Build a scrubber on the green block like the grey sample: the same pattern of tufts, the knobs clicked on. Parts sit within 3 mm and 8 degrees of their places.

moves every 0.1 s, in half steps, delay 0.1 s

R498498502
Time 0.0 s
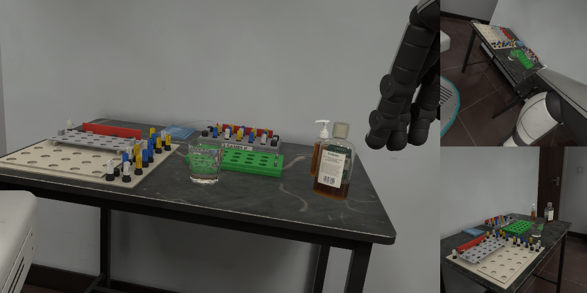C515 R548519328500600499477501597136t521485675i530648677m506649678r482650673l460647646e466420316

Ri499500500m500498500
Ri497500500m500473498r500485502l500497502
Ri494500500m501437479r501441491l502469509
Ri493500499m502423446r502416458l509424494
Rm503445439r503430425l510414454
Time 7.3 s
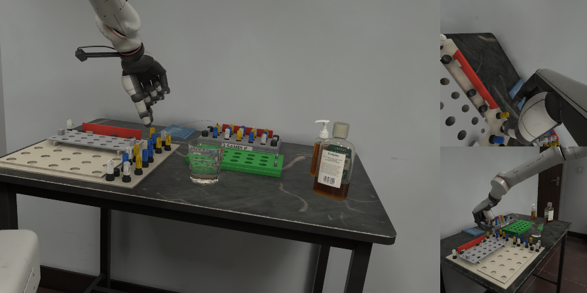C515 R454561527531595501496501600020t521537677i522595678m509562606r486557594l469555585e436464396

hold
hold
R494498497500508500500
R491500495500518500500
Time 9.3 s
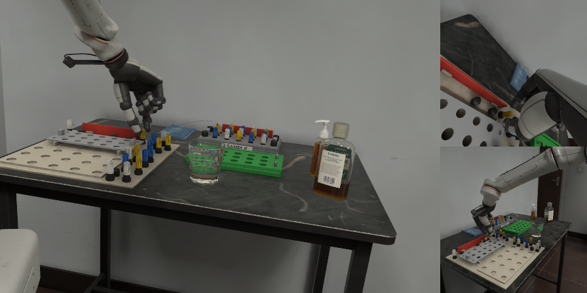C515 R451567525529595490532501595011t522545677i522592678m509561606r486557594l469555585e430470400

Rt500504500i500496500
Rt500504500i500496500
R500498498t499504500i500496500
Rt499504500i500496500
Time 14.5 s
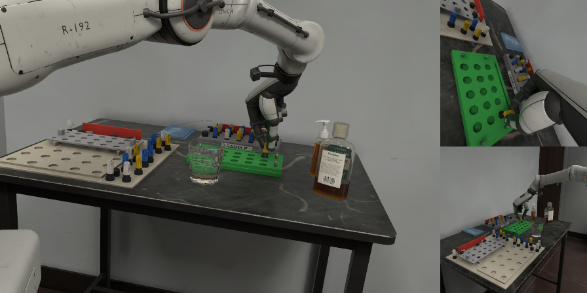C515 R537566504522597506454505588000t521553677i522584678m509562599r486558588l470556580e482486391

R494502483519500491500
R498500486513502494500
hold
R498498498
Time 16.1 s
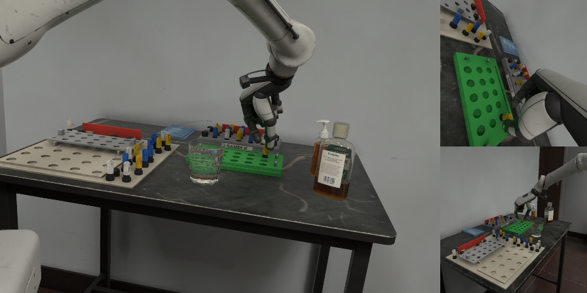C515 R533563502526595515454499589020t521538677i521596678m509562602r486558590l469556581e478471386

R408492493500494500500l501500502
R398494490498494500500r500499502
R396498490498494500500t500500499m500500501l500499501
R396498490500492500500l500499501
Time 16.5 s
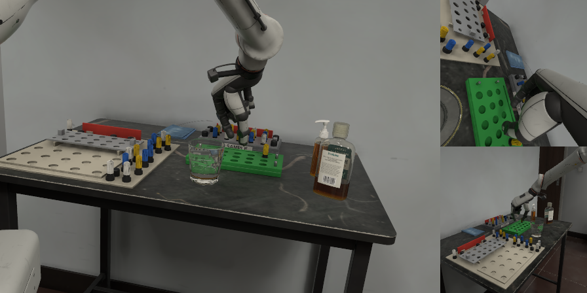C515 R510561501526595516450499586021t521537677i521597678m509562605r486557594l470556584e466458382

R398498482500492500500
R399496474498494500500
R402498466498494500500
R404498463500492500500i501499499
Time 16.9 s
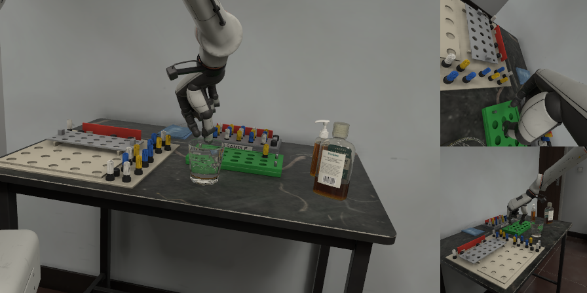C515 R488561496526595517445500584021t521537676i521597678m509561605r486557594l469555584e456449377

R406498461500492500500
R408498461498494502500
R422500465498494502500
R435502471i499501500
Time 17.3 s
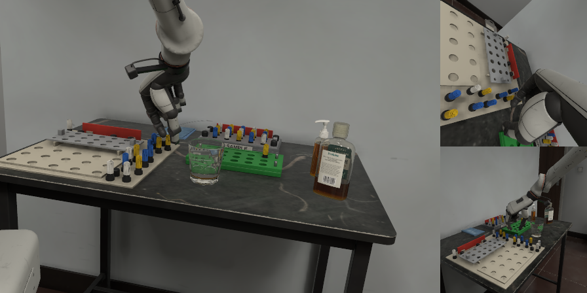C515 R471561489525595518442500581021t521537676i522596677m509562605r486557594l469555584e450443372

R456506480
R476510487498498500500
R489506492
R496500497
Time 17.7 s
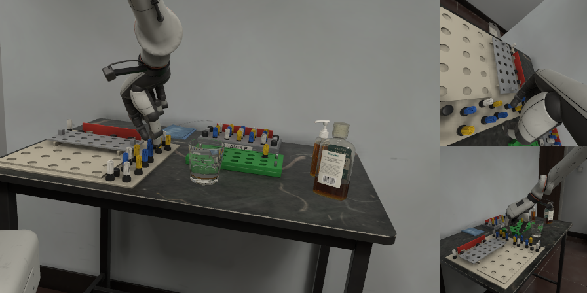C515 R463563486526595518440501580021t521537676i522596677m509562605r486557594l469555584e446440370

hold
hold
R502504498t500502500i499500500
R504512499t500504500i499497500
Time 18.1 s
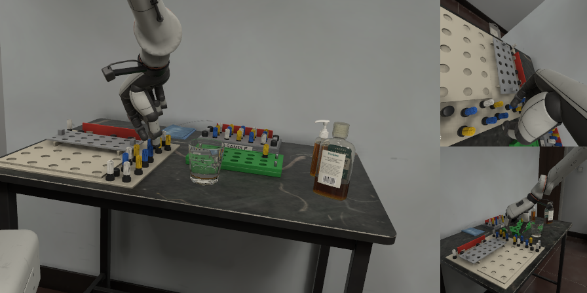C515 R462564486525595518440501580021t521537676i522596677m509562605r486557594l469555584e446440370

R504518499
R502518498t500503500i500497500
R500514498t500503500i500496500
R500510498t500503500i501496500
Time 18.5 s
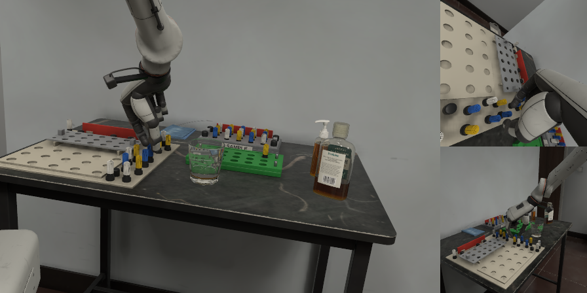C515 R463568486525595518440501580015t521541676i521593678m509562605r486557594l469555584e447442372

Rt500503500i501496500m499500500
Rt500503500i501496500
Rt500503500
Rt500503500i500497500
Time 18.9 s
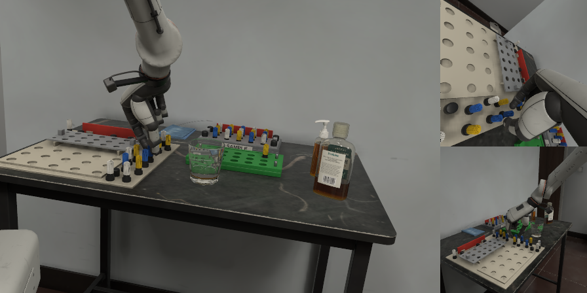C515 R463568486525595518440501580008t521546676i523588678m508561605r486557594l469555584e447442372

Rt500503500i500496500
Rt500503500
Rt500503500i501496500
Rt500503500i501496500
Rt500503500i501496500
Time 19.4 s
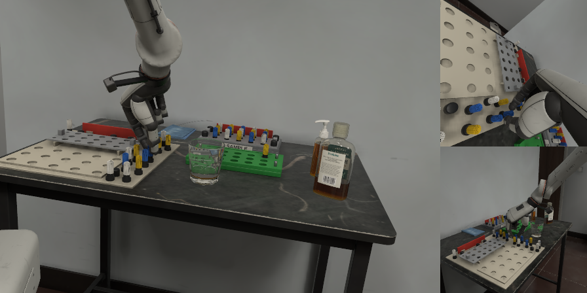C515 R463568486525595518440501580003t522549676i523585678m508561605r486557594l469555584e447442372

Rt500503500i500496500
Rt500501499i500498499m500500499r500500499l501500499
Rt500502499m500500497r500501497l501501497
Rt500504499i500497499m501500496r500500496
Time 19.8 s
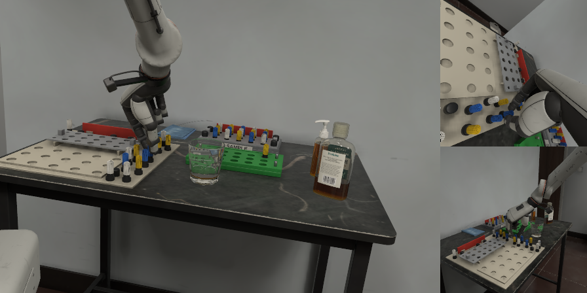C515 R463568486525595518440501580000t522550677i524582678m508562605r486557594l470555584e447442372

Ri499497500m501500496r500500496l500501497
Rm501500496r499501497l500500498
R500486498
R504472499
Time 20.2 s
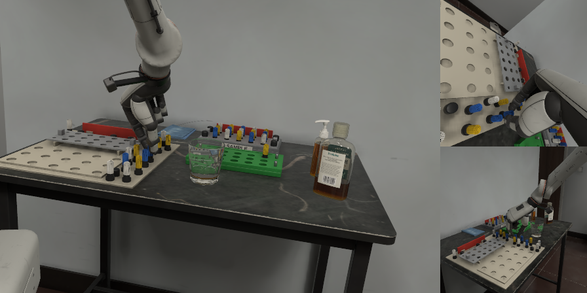C515 R463568486525595518440501580000t521551676i523582679m509562599r486558589l470556580e447442372

R520458505500500502500
R541452512497500504500
R568464519494500503500
R589484526492500501500
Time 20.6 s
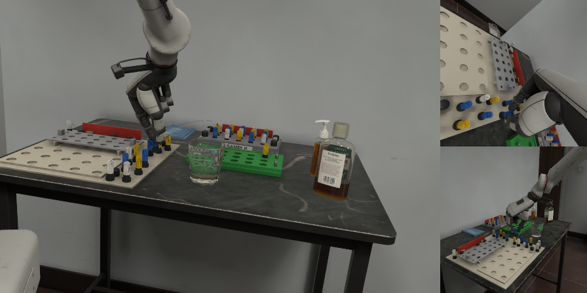C515 R469560488524596517440501580000t521551676i523582679m509562599r486558588l470556580e450442371

R599496530494500501500
R599498530494500503500
R602496524494500501500
R601498516494498501500
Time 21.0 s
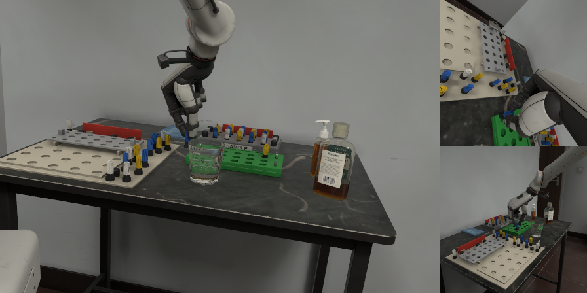C515 R488559493522597512440504580000t521551676i523582679m509562599r486558588l470556580e458449378

R602496508496500501500
R603498500496500501500t500503499i501496498m500500499r500500499l501500499
R602498496496500501500
R600498495494500501500
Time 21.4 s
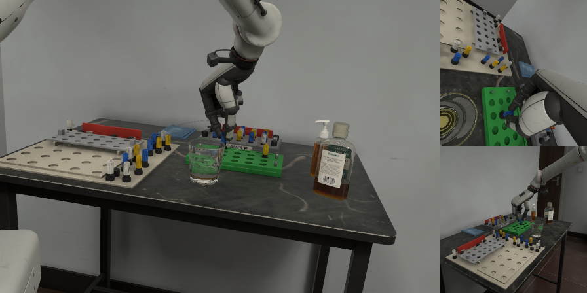C515 R513559495520598506439508579000t521551676i523582678m509562598r486558588l470556580e472465385

R592500494494500499500
R575504494496500499500
R549508497
R529512498
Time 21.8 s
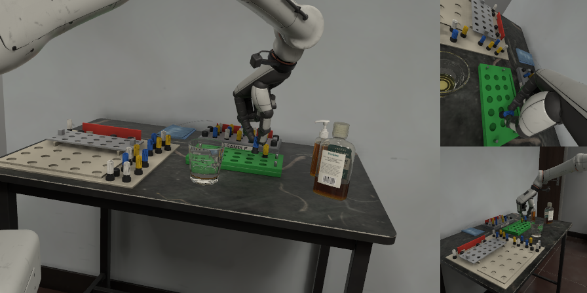C515 R532560494519598502439510579000t521550676i523582678m509562598r486558588l470556579e482480388

R510510499
hold
hold
R498496498
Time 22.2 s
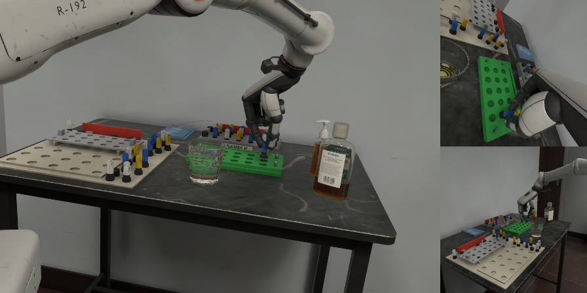C515 R534562494520598502439510579000t521550676i523582678m509562598r486558588l470556579e483482388

hold
hold
R498496498
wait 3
R498498500t499503499
R500500502
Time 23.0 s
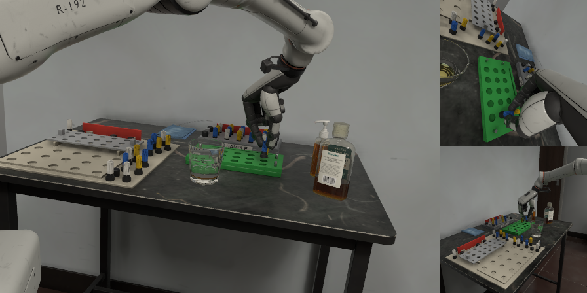C515 R534562494520598502439510579000t521550676i523582678m509562598r486558588l470556579e483482388

R501504506
R501506506
R501504506
R499504504
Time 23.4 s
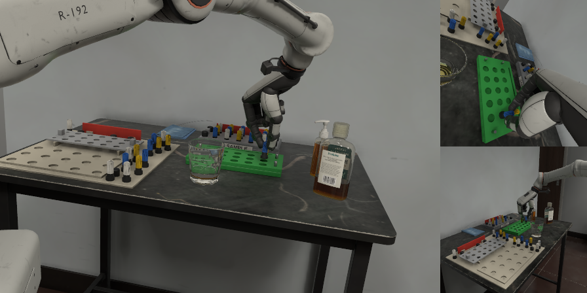C515 R534563495520598502439510579000t520550676i523582678m509562598r486558588l470556579e483485389

R499504504
R500504502
R500504502
R498504500504498499500
